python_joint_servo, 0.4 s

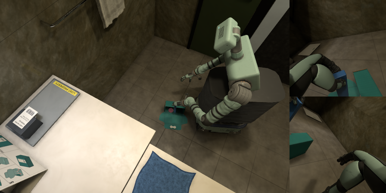R joints -1 20 -10 83 42 -5 -16, 357 -278 262, 15 12 -98, 99 6 16, 81, tips 13 -7 104, 18 86 105, 4 86 106. L joints 48 22 -73 74 141 58 -69, 470 15 284, 8 -39 -92, -96 -27 3, 10, tips 12 -27 104, 17 -49 105, 4 -50 106. Torso joints 18. Base. Camera 666 781 1757, 6 -49 -87, -100 -9 -2
right.servo_j([-0.020, 0.356, -0.172, 1.456, 0.734, -0.081, -0.286])
right.gripper.move(0.081)
right.move_thumb(0.013, -0.007, 0.104)
right.move_index(0.018, 0.086, 0.105)
right.move_middle(0.004, 0.086, 0.106)
left.servo_j([0.838, 0.384, -1.276, 1.287, 2.462, 1.016, -1.209])
left.gripper.move(0.010)
left.move_thumb(0.012, -0.027, 0.104)
left.move_index(0.017, -0.049, 0.105)
left.move_middle(0.004, -0.050, 0.106)
torso.move(0.018)
base.move(0.000, 0.000, 0.000)

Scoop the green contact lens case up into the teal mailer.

right.servo_j([0.070, 0.458, -0.303, 1.422, 0.688, -0.148, -0.343])
right.move_thumb(0.013, -0.011, 0.103)
right.move_index(0.018, 0.089, 0.104)
right.move_middle(0.004, 0.090, 0.105)
left.servo_j([0.775, 0.669, -1.274, 1.671, 2.471, 1.134, -1.309])
left.gripper.move(0.000)
left.move_thumb(0.015, -0.048, 0.096)
left.move_index(0.017, -0.035, 0.099)
left.move_middle(0.004, -0.043, 0.102)
